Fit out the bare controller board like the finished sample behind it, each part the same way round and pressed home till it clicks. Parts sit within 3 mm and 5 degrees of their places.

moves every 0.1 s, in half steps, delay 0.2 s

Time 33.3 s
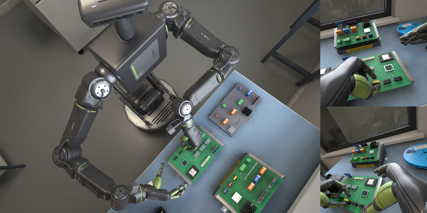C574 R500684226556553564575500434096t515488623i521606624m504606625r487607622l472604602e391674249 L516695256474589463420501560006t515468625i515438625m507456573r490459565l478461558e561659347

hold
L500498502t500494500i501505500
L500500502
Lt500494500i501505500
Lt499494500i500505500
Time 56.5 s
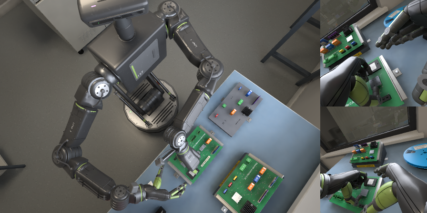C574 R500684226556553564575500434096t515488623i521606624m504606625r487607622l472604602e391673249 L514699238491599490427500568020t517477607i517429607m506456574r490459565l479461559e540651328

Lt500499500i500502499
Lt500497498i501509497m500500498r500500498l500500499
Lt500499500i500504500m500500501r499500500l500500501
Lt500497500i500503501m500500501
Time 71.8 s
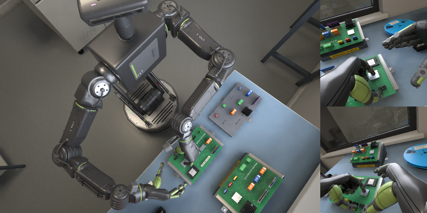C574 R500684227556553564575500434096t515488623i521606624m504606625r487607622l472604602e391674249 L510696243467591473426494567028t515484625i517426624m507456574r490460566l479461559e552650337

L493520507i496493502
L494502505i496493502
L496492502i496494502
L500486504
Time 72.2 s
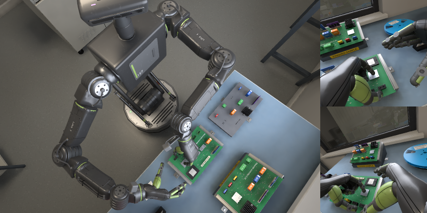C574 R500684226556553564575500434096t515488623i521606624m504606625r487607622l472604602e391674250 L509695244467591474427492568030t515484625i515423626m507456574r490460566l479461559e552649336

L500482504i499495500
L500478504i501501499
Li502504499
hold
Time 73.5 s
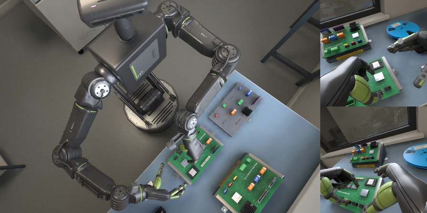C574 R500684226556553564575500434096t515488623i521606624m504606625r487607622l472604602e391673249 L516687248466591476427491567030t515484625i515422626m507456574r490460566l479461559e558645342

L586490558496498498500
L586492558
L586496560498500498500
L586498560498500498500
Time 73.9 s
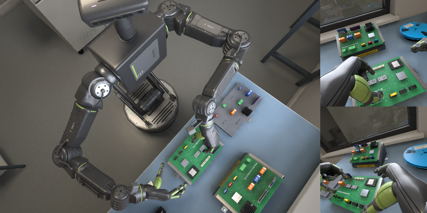C574 R500684226556553564575500434096t515488623i521606624m504606625r487607622l472604602e391673250 L532685259467591473426493567030t515484625i515422626m507456574r490460566l479461559e567645353

L586500560498498498500
L586502560498498498500
L586504560498500498500
L586506560496500498500
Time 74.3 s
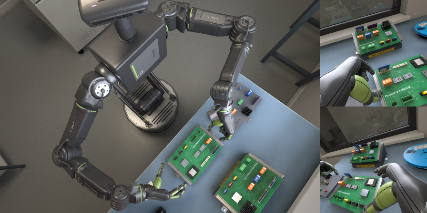C574 R500684226556553564575500434096t515488623i521606624m504606625r487607622l472604602e391673250 L554685273469591471425495566030t515484625i515422626m507456574r490460566l479461559e577646376

L586508560
L588512560498498498500
L586514558498498498500
L584516559498498498500
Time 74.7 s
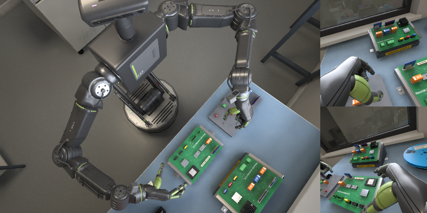C574 R500684226556553564575500434096t515488623i521606624m504606625r487607622l472604602e391674250 L570687284470590469425497566030t515484625i515422626m507456574r490460566l479461559e580648389

L579520555498498498500
L569524548496500498500
L549532536498500498500
L532538523
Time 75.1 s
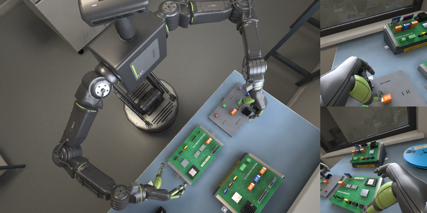C574 R500684226556553564575500434096t515488623i521606624m504606625r487607622l472604602e391674250 L590692296471590467425500566030t515484625i515422626m507456574r490460566l479461559e579652406

L513534511
L502524504
L498514502
hold
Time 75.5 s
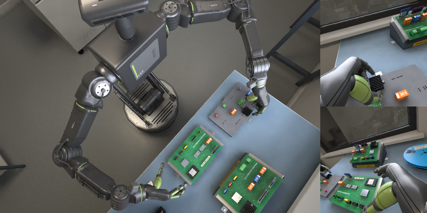C574 R500684226556553564575500434096t515488623i521606624m504606625r487607622l472604602e391674250 L594699299472590467424500565030t515484625i515422626m507456574r490460566l479461559e579654408

hold
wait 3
L498498500
hold
hold
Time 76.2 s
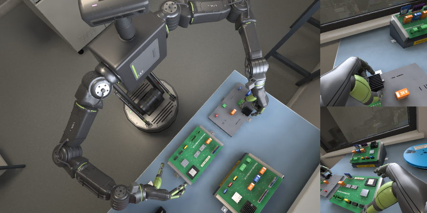C574 R500684226556553564575500434096t515488623i521606624m504606625r487607622l472604602e391674250 L594700299472590467424500565030t515484625i515422626m507456574r490460566l479461559e579655408

hold
Lt500495500i500506500
L500496500
Li500506500
Lt500496500i500506500
Lt500496500i500506500
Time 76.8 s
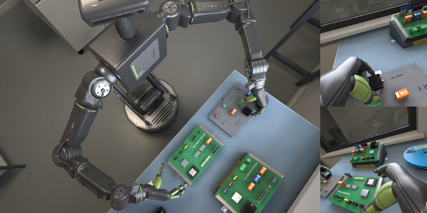C574 R500684226556553564575500434096t515488623i521606624m504606625r487607622l472604602e391674250 L594700299472590467424500565024t515480625i515427626m507456574r490460566l479461559e579655408

Lt500496500i500507500
Lt500499499i501503499
L498496502t500494499i501508498m500500499r500500499
L498484502t501489498i502512497m500500497r500500497l500500497
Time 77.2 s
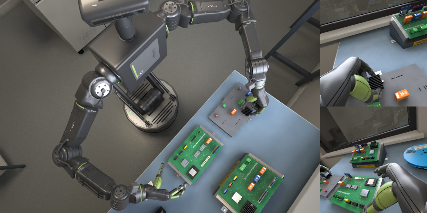C574 R500684226556553564575500434096t515488623i521606624m504606625r487607622l472604602e391674250 L594700299472590467424500565020t515478625i514430626m507456574r490460566l479461559e579655408

L494470499t501486497i502514496l501500497
L480460484m500500497r500500497
L465458467t501486497i501514497m500500497r500500497l501499498
L447460449m500500497l501499498
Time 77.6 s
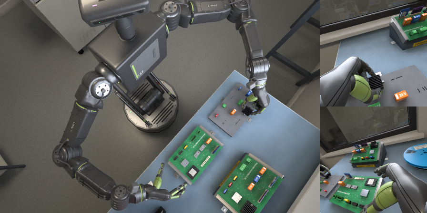C574 R500684226556553564575500434096t515488623i521606624m504606625r487607622l472604602e391674250 L594697298472590467424500565019t515478624i515432625m507456571r490460564l478461557e579654407

L434464438m500500497r500500497l500500498e504480435
L427470430m500500497r500499497l500500498
L427474430
L425478429i502514496m500500497r500499497l500499498
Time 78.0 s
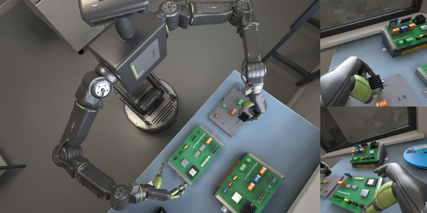C574 R500684226556553564575500434096t515488623i521606624m504606625r487607622l472604602e391674249 L583689288472590467424500565019t515478624i514432626m507456568r490460561l479460555e580651398

L425482431
L425484429498500500500
L427486428m500499498r500499499l500499498
L425488429
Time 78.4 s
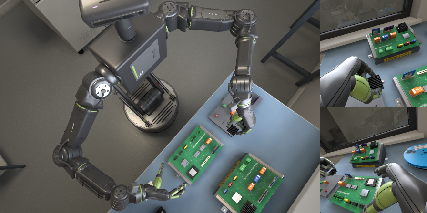C574 R500684226556553564575500434096t515488623i521606624m504606625r487607622l472604602e391674249 L567685272472590467424500565019t515478624i515432625m507456565r490459558l478459552e578648380

L425490429
L425494429r500499499
L425498431
L425502431
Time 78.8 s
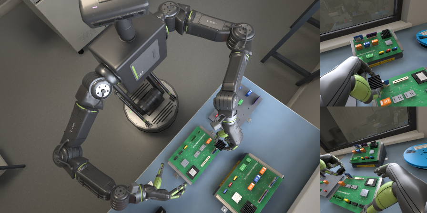C574 R500684226556553564575500434096t515488623i521606624m504606625r487607622l472604602e391674249 L551682256472590466424500565019t515478624i515432625m507455563r490458557l478458551e571647361

L425504431
L432510434
L441516443
L454526458
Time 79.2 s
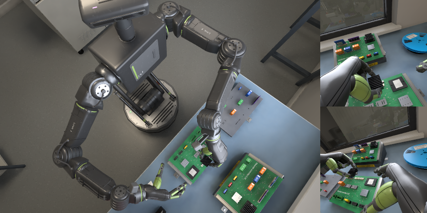C574 R500684226556553564575500434096t515488623i521606624m504606625r487607622l472604602e391674249 L532684238472590467424500565019t515478624i515432625m507455563r490458556l478458551e556646340

L470532475
L485530489
L496524498
L500512504
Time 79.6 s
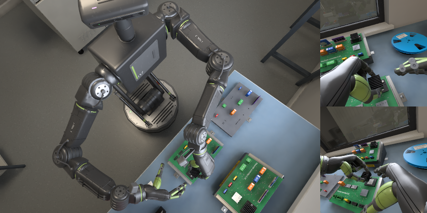C574 R500684226556553564575500434096t515488623i521606624m504606625r487607622l472604602e391674249 L523690229472590467424500565019t515478624i515432625m507455563r490458556l478458551e548650333

L500502504
hold
hold
hold
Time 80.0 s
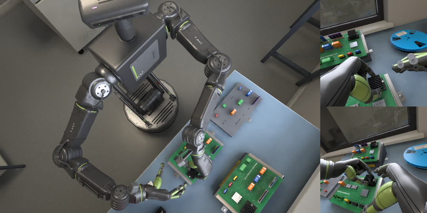C574 R500684226556553564575500434096t515488623i521606624m504606625r487607622l472604602e391674249 L523693229472590466424500565019t515478624i515432625m507455563r490458556l478458551e548651333

hold
L500496504
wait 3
L502496502502500500500
L502498502504502498500
L500500502
L500502502
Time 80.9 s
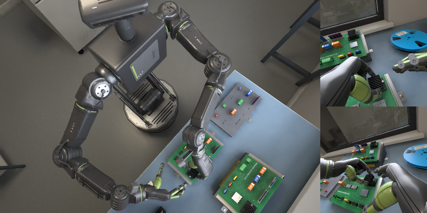C574 R500684226556553564575500434096t515488623i521606624m504606625r487607622l472604602e391674249 L523693229472590468425500566019t515478624i515432625m507455563r490458556l478458551e547650333

L500504504
L500504504
L500504504
L500504502
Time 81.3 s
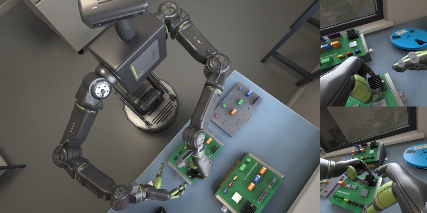C574 R500684226556553564575500434096t515488623i521606624m504606625r487607622l472604602e391674249 L523694229472591468425500566019t515478624i515432625m507455563r490458556l478458551e547651333

hold
hold
L500500504t501481495i503517495m500500501l501500501
Lt503467489i506531488r500500501
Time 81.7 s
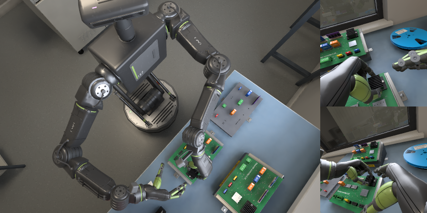C574 R500684226556553564575500434096t515488623i521606624m504606625r487607622l472604602e391674249 L523695228472591468425500566019t515478624i515432625m507455563r490458556l478458551e547651333

L500506504t505454479i509543478
L501512506i509543477
L499518506t505454478i509543476r500499499
L501524506t504455479i509544476m500500499
L501530506t504457480i509546476
L501536506
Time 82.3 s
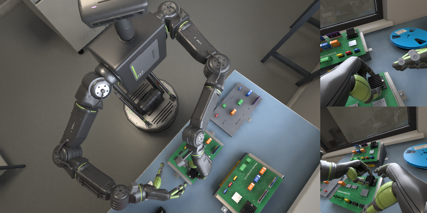C574 R500684226556553564575500434096t515488623i521606624m504606625r487607622l472604602e391674249 L523695229472590467425501566017t516474624i515431625m507455564r490457557l479458551e548652333

L501544506
L502548504
hold
L502526504
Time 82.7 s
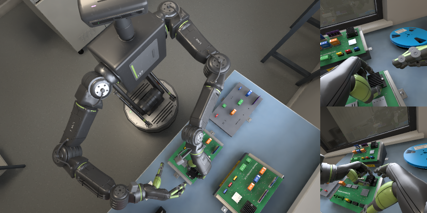C574 R500684227556553564575500434096t515488623i521606624m504606625r487607622l472604602e391674249 L523697229472590467425501566016t518472623i515429625m507455563r490457556l479458551e548653333

L502510502506498501500
L502494500
L502484498
L502478500
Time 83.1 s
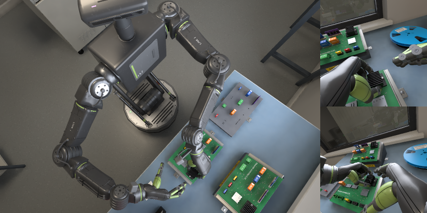C574 R500684226556553564575500434096t515488623i521606624m504606625r487607622l472604602e391674249 L523698229472590468425500566016t517473623i515429625m507455563r490457556l479458551e547653333

L502480502t505458479i509547476l500500499
hold
hold
L500496502
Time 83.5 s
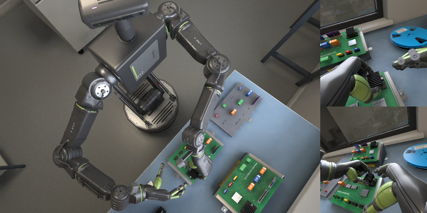C574 R500684226556553564575500434096t515488623i521606624m504606625r487607622l472604602e391674249 L523695229472591469425499566016t516472623i514429625m507455563r490457556l478458551e547651333

Lt503468487i507538485
Lt501488497i502514497
Lt500501500i500499500
Lt499502500i500496500
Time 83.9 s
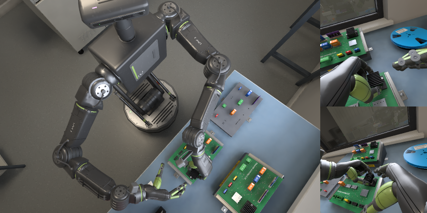C574 R500684226556553564575500434096t515488623i521606624m504606625r487607622l472604602e391674249 L523695229472591469425499566016t517473623i514429625m507455563r490457556l478458550e547651333

Lt499504499i500494500
Lt499511500i501491500m500501505r500502504l501502502
Lt499510500i501493500m500502507r500501503l500502505
Lt499506501i501499500m500502508r500502507l500501504
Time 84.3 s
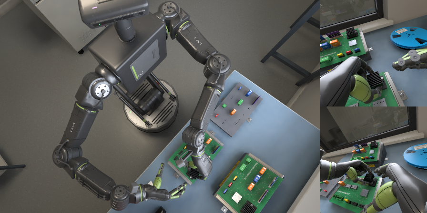C574 R500684226556553564575500434096t515488623i521606624m504606625r487607622l472604602e391674249 L523695229472591469425499566021t517476624i514425625m507455563r490457556l478458550e547651333

Li500503500m499500506r500500504l500501506
L500496504498500500500m499499505r500500504
L501494506496500500500r500500502l501501504
Lr499500502
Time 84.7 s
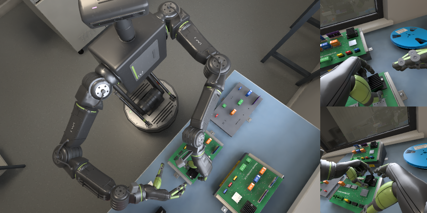C574 R500684226556553564575500434096t515488623i521606624m504606625r487607622l472604602e391674249 L523695229472591469425499566031t516485624i515421625m507457571r490459562l478460555e547651333

L502496504498498500500
L500496504r500501502
hold
hold
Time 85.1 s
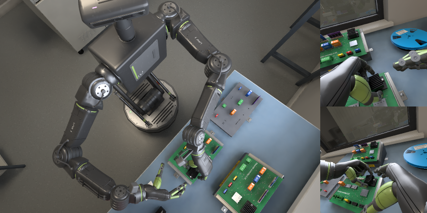C574 R500684226556553564575500434096t515488623i521606624m504606625r487607622l472604602e391674249 L523694229472590467424501565030t516485624i515422625m506456574r490459564l479461559e548651333

Lt499495500i500505500
L498500502
Li500505500
Lt500496500i500505500
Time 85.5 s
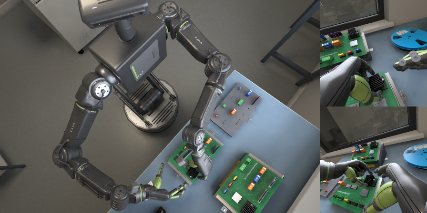C574 R500684226556553564575500434096t515488623i521606624m504606625r487607622l472604602e391674249 L523694229472590467424501565028t515483624i515424625m506456574r490460566l479461559e548651333

Lt500496500
Li500505500
Lt500496500i500502500
L500500504t501484496i502516496m500500499r500500499l500500499
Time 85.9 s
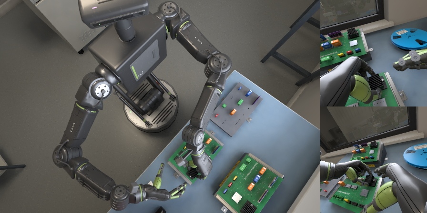C574 R500684226556553564575500434096t515488623i521606624m504606625r487607622l472604602e391674249 L523695229472590467424501565021t515478624i515429625m506456574r490460566l479461559e548651333

L500504504t504468489i505532488m500500497r500500497l500500498
L500508504t505456480i507543478l501500497
L500512504m500500497r500500497
L498514502t503457479i501543477m500500497r500500497l501499497
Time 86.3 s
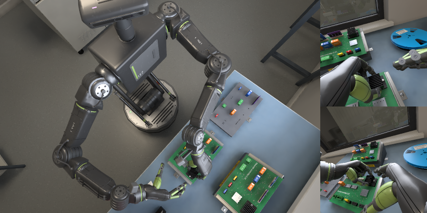C574 R500684226556553564575500434096t515488623i521606624m504606625r487607622l472604602e391674249 L523696229472590467424500565017t516475624i521431626m506456572r490460564l479461558e548652333

L500520504t504458480i505544477m500500497r500500497
L503526506t504460481m500500497r500500497l500500498
L505530506t504462482i507546476m500500497r500500497l500500498
L505536506t504461481i506546478m500500497l500500498
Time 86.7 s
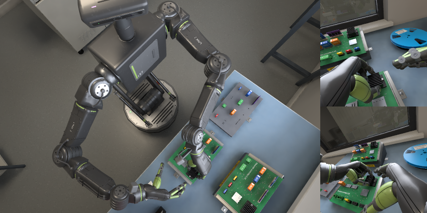C574 R500684226556553564575500434096t515488623i521606624m504606625r487607622l472604602e391674249 L523696229472590466424501565015t516472623i516428625m506456569r490460561l479460555e548652334

L505542506
L505542506m501500497r499499498l500499498
L504536504
L504532504
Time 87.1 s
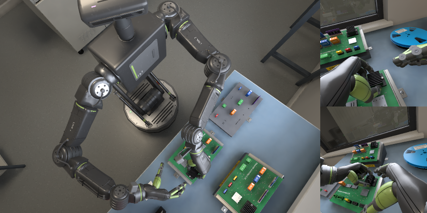C574 R500684227556553564575500434096t515488623i521606624m504606625r487607622l472604602e391674249 L523698230472589465425502566014t518471623i517427625m506456565r490460558l479460552e549654334

L504514502m500499499r500499499l500499499
L504496500
L504488498
L506482499r500498499l500499500
